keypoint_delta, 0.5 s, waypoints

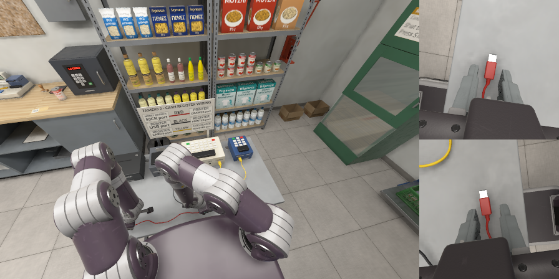R 16 833 256, 47 87 14, 27 1 -96, 30. L -415 833 164, -46 88 -10, -23 -1 97, 30. Base. Camera 880, 0 75 66, 100 0 0

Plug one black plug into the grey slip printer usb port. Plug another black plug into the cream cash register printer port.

R511532509502499501502499501 L494532502498500501497500501 B500500500
